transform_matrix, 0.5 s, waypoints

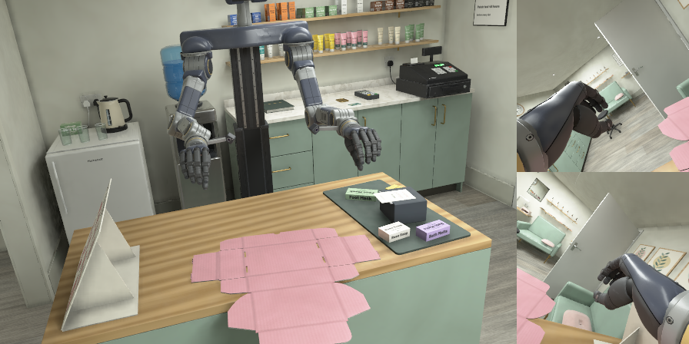R 826 -211 1141, 71 -1 -71, 71 0 71, 22, tips 15 28 124, 21 65 126, 4 66 126, -12 66 122, -27 68 109. L 826 218 1139, 71 0 -71, -71 0 -71, 23, tips 15 -28 124, 21 -66 126, 4 -66 125, -12 -66 122, -28 -68 109. Base. Camera 1893 -162 1555, -93 8 -35, 12 99 -8
right matrix: 0.005 0.708 0.706 0.826 1.000 0.000 -0.007 -0.211 -0.005 0.706 -0.708 1.141; gripper: 0.022; thumb: 0.015 0.028 0.124; index: 0.021 0.065 0.126; middle: 0.004 0.066 0.126; ring: -0.012 0.066 0.122; little: -0.027 0.068 0.109
left matrix: -0.003 -0.707 0.708 0.826 -1.000 0.000 -0.003 0.218 0.002 -0.708 -0.707 1.139; gripper: 0.023; thumb: 0.015 -0.028 0.124; index: 0.021 -0.066 0.126; middle: 0.004 -0.066 0.125; ring: -0.012 -0.066 0.122; little: -0.028 -0.068 0.109
base: 0.000 0.000 0.000

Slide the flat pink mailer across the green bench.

right matrix: 0.005 0.708 0.706 0.826 1.000 -0.001 -0.006 -0.213 -0.003 0.706 -0.708 1.141; thumb: 0.015 0.029 0.125; index: 0.021 0.066 0.126; little: -0.027 0.069 0.109
left matrix: -0.003 -0.707 0.708 0.826 -1.000 0.001 -0.003 0.216 0.001 -0.708 -0.707 1.140; index: 0.021 -0.065 0.125; little: -0.027 -0.068 0.109
base: 0.005 0.017 -0.028
